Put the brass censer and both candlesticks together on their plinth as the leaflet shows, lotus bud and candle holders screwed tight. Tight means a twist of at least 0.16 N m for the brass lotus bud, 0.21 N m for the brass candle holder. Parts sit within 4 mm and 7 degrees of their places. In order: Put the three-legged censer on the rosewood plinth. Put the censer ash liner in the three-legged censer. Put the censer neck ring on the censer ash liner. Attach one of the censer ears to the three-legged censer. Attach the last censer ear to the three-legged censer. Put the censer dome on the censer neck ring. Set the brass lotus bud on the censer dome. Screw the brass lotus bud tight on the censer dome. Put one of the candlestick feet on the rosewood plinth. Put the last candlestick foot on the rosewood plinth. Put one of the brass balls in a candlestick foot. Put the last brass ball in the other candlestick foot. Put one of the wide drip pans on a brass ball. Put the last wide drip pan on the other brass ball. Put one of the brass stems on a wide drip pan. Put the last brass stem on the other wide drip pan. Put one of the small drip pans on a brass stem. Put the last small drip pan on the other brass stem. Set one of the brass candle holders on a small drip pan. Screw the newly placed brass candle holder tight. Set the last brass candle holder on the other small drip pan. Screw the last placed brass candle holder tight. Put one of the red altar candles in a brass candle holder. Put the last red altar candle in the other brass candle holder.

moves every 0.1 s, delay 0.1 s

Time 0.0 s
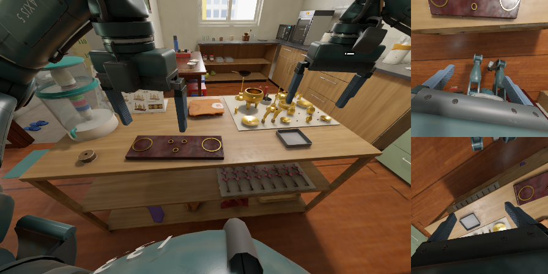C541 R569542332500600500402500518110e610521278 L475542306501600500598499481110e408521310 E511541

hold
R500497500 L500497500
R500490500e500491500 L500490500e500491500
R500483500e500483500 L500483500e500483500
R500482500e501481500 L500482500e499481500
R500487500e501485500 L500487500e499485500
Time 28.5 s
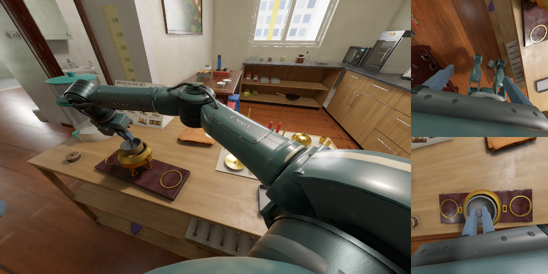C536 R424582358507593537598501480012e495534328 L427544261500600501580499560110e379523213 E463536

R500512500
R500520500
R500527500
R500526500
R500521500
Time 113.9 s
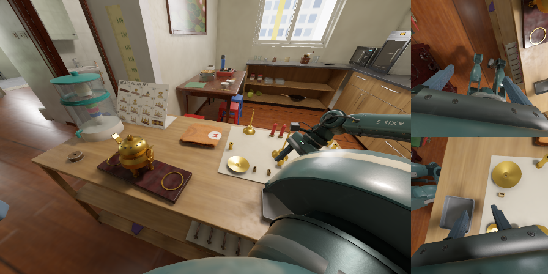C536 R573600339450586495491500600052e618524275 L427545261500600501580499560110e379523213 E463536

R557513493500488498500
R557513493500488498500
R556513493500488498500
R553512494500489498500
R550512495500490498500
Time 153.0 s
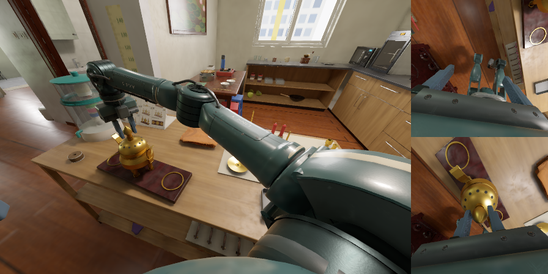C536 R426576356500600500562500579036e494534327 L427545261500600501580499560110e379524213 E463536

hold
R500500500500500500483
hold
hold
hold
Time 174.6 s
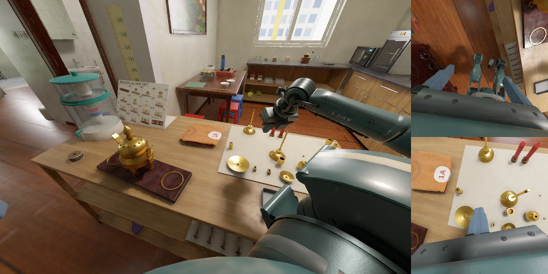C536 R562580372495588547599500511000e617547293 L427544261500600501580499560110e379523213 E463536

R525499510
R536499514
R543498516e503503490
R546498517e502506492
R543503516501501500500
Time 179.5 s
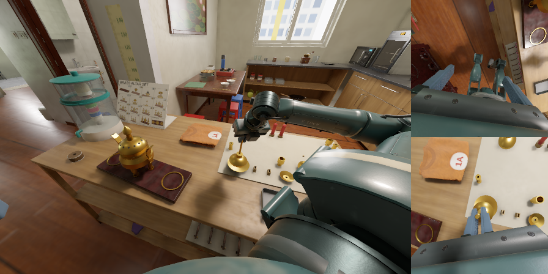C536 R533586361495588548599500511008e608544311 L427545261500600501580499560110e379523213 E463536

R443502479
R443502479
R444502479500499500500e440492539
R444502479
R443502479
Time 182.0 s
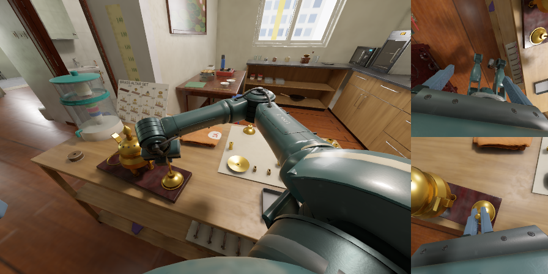C536 R464595342494588547599501512008e538542345 L427544261500600501580499560110e379523213 E463536

R500502500
hold
hold
R500501500500500500518
hold
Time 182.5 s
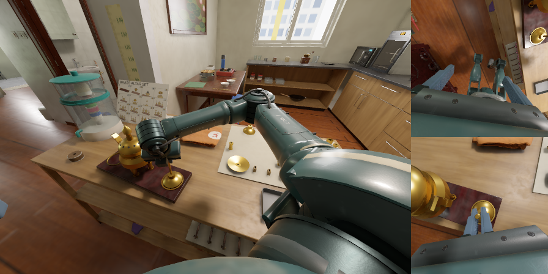C536 R464596342494588547599501512008e538542345 L427544261500600501580499560110e379523213 E463536

R500500500
hold
hold
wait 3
R500492500
R500483500
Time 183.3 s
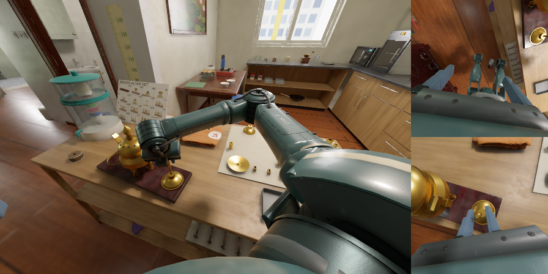C536 R464596342494588547599501512026e538542345 L427544261500600501580499560110e379523213 E463536

R500474500
R501469501
R505463504500501500500
R510461510500502500510
R522468521501502500500e525484498
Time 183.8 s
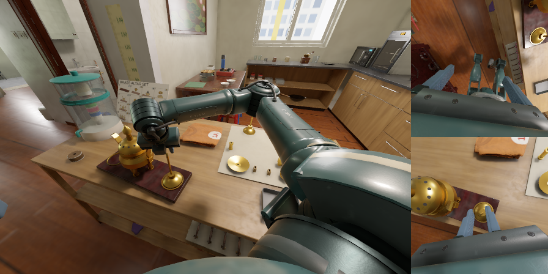C536 R465581343494588547599501512026e539536345 L427544261500600501580499560110e379523213 E463536

R534478531502503500500
R540490537501503500500
R543499540501503500500
R543503540502503500500
R543503540502503500500
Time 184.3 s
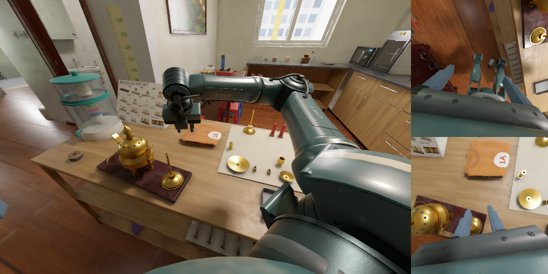C536 R483571360496587549600501507036e560533343 L427544261500600501580499560110e379523213 E463536

R543503540502503500500
R544504541502503500500
R544504541501503500500e531504485
R543503540501503500500e525501486
R543503540502502500500
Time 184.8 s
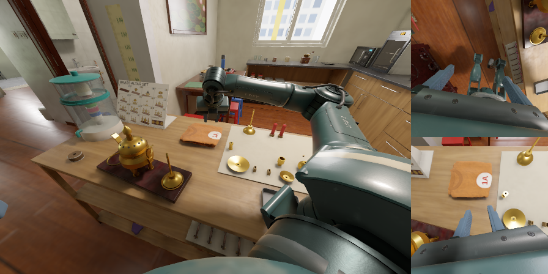C536 R507573383499586552600501501036e580538335 L427544261500600501580499560110e379523213 E463536

R543503540502502499500
R545503541502503499500
R544503541502503500500
R543503540502503500500
R543503540502503500500
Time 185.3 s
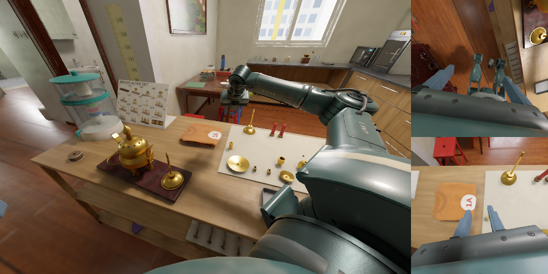C536 R531574406501584554600501496036e589540330 L427544261500600501580499560110e379523213 E463536

R543503540502503500500
R543503540502503500500
R542503541502503500500
R541504540502502500500e484497511
R539507537502502500500e480496513
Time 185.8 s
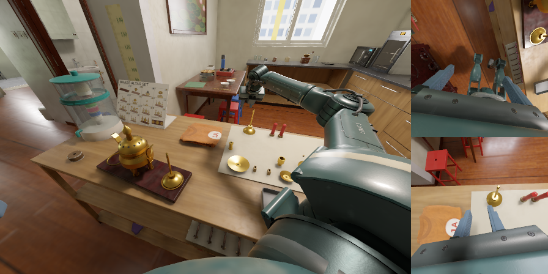C536 R556576429504583556600501491036e587541332 L427544261500600501580499560110e379523213 E463536

R534510533502503500500
R521514522
R508516510
R501510504
R499504501
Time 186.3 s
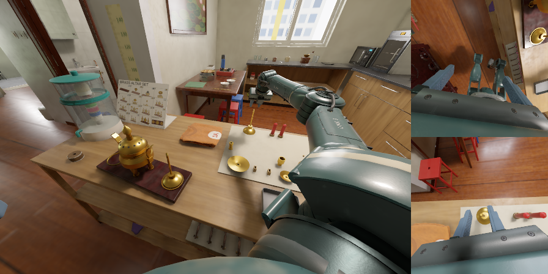C536 R571583443506582556599502488036e577541337 L427544261500600501580499560110e379523213 E463536

hold
hold
hold
hold
R499505500
R500512500
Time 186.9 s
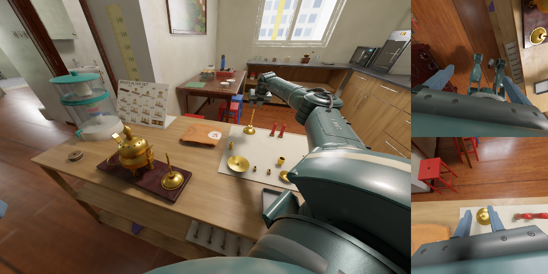C536 R571584444506582557599502488036e577542338 L427544261500600501580499560110e379523213 E463536

R500520500
R500524500
R500523500
R500518500
R500514499
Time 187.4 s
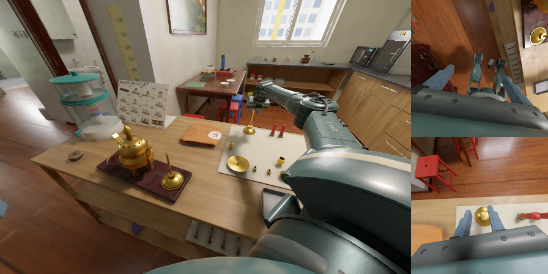C536 R571595444506582557599502488036e576545338 L427544261500600501580499560110e379523213 E463536

R500510500
R500506500
hold
hold
R500499500500500499464
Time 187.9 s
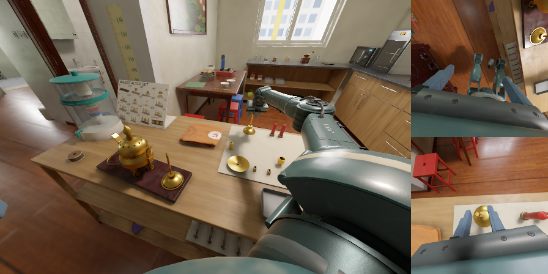C536 R570600444505582557599502488036e576547338 L427544261500600501580499560110e379523213 E463536

hold
R500500500
hold
hold
hold
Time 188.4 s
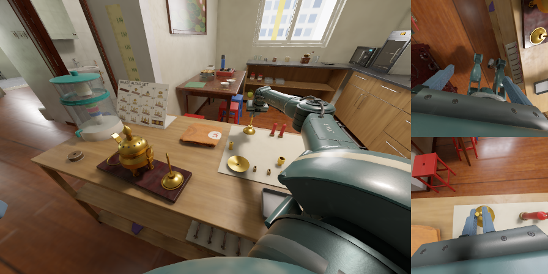C536 R570599444506582557599501488008e576547338 L427544261500600501580499560110e379523213 E463536

hold
hold
R500493500
R499485500
R494475498
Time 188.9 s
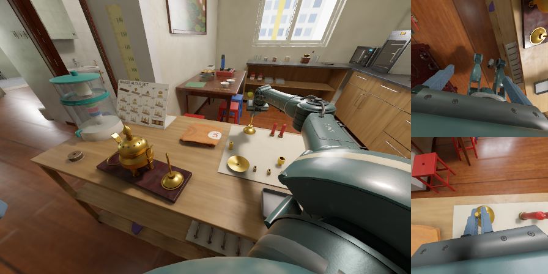C536 R570598443506582556599501488008e576547338 L427544261500600501580499560110e379523213 E463536

R487470492
R471476484501499501500
R457488476
R450495472
R448496471500499500500
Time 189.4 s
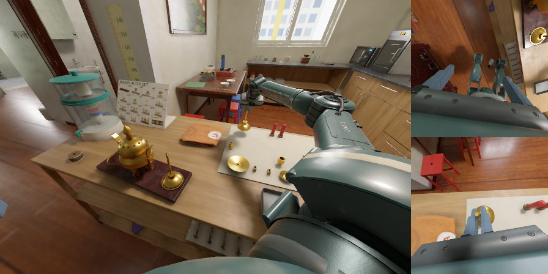C536 R556587435506582557599501488008e582542334 L427544261500600501580499560110e379523213 E463536

R448497472
R448497472
R448497472500499500500e489497506
R449497472e487496507
R450497472500499501500e483496509
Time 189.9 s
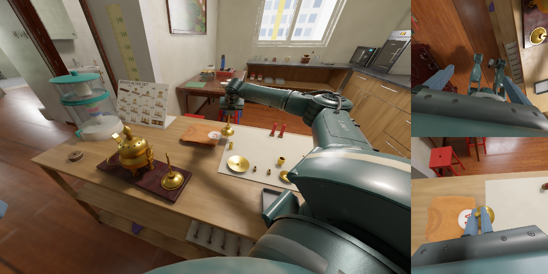C536 R528586419506581558599501489008e581542335 L427544261500600501580499560110e379523213 E463536

R455497475
R467498482500499500500
R479499488
R491499494
hold
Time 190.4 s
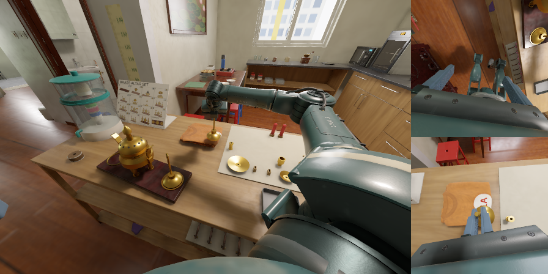C536 R510585408505581558600501491008e573541339 L427544261500600501580499560110e379523213 E463536

R500498500
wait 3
R500499500 B501501500
B503505500
B506510500
B509516500
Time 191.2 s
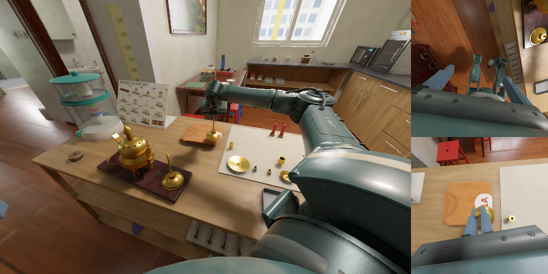C536 R509585409504582558600501491008e572541339 L427544261500600501580500560110e378523213 E463536

B512521500
B515525500
B517528500
B518531500
B520533500
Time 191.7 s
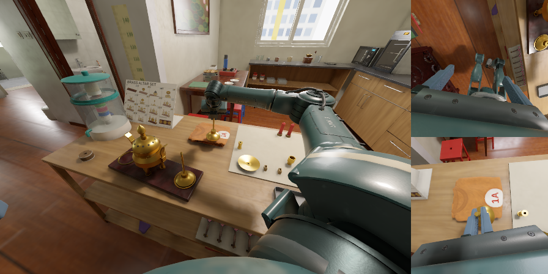C536 R509585409504582558600501491008e573541339 L427544261500600501580499560110e379523213 E463536

B521534501
B521535501
B521535500
B520535500
B519532500
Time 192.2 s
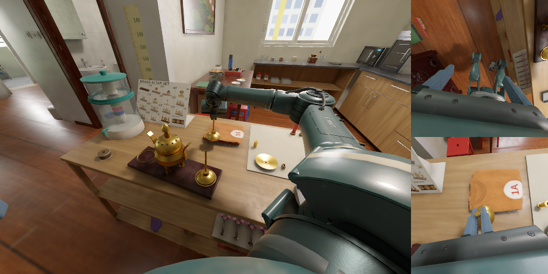C536 R509585409504582558600501491008e573541339 L427544261500600501580499560110e379523213 E463536

B518530500
B516526500
B513522500
B510518500
B508513500
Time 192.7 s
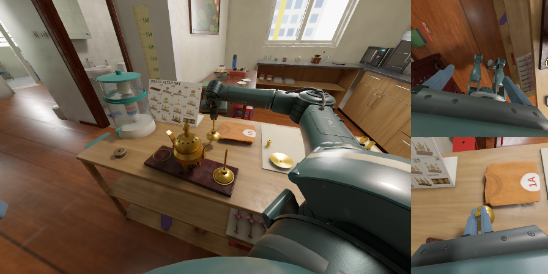C536 R510585409505582558600501491008e573541339 L427544261500600501580499560110e379523213 E463536

B505508500
hold
hold
hold
hold
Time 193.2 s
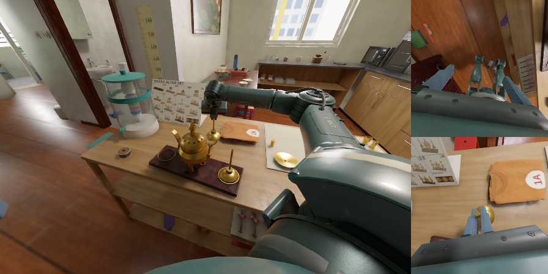C536 R509585409505581558600501491008e573541339 L427544261500600501580499560110e379523213 E463536

hold
hold
R499499499
R492498499
R481497499
R465495498
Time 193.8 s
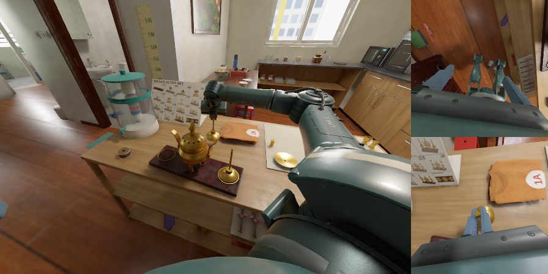C536 R508585408505582558600501491008e572541340 L427544261500600501580499560110e379523213 E463536

R452493497500499500500
R444492494
R443492490
R445492483501499501500
R447491475e459494501
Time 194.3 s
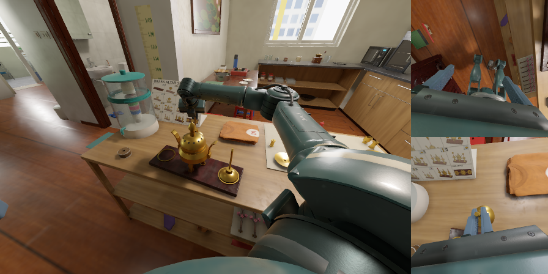C536 R482582405504582557600501492008e550540345 L427544261500600501580499560110e379523213 E463536

R452491467500499500500e464491498
R457492461500498500500
R462492456
R466495454
R473510461
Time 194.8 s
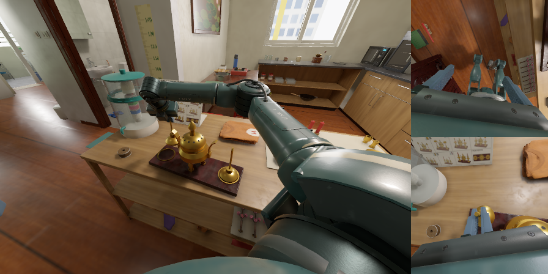C536 R457577386502582558600501494008e530536344 L427544261500600501580499560110e379523213 E463536

R481525472
R491527486499499500500
R497519496
R501509500500500500500
hold
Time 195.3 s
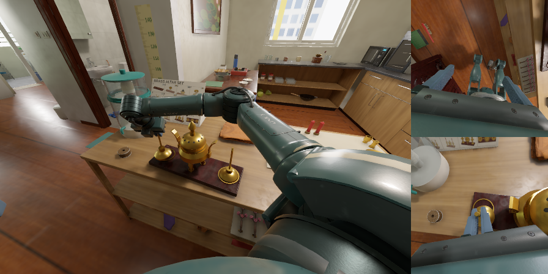C536 R448587373502582557600502495008e523541342 L427544261500600501580499560110e379523213 E463536

R500499499
hold
R500499501
R501500507
R501502512
R501505516
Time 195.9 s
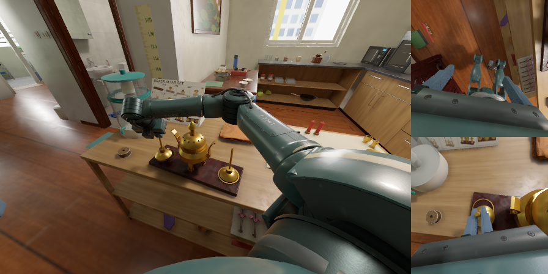C536 R448589375502582557600501495008e523541342 L427544261500600501580499560110e379523213 E463536

R501507516
R501506510
R500506504
R500505500
R500504499
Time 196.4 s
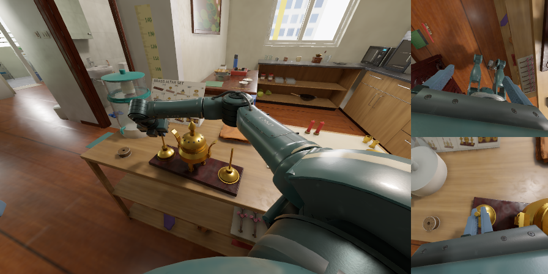C536 R448593381502582557600501495008e523543342 L427544261500600501580499560110e379523213 E463536

R500504499
R500505500
hold
hold
hold
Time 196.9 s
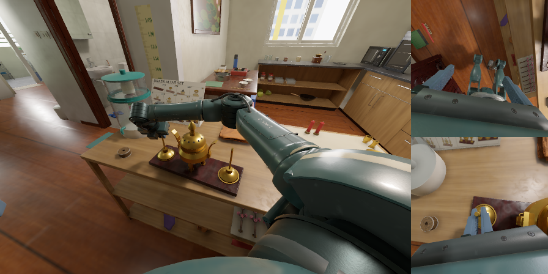C536 R448595381502582557600501495008e522544342 L427544261500600501580499560110e379523213 E463536

R500501500500500500518
R500500500
R500499500
hold
hold
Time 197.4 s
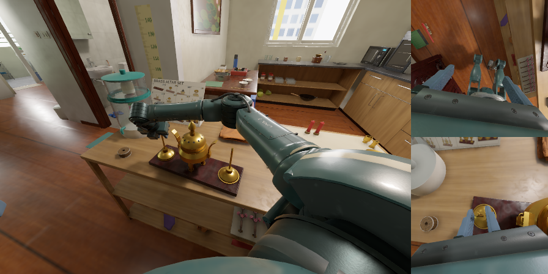C536 R448595381502582557600501495026e522544342 L427544261500600501580499560110e379523213 E463536

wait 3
R500492500
R500483500
R500475500
R502470500
R508464500500502500500
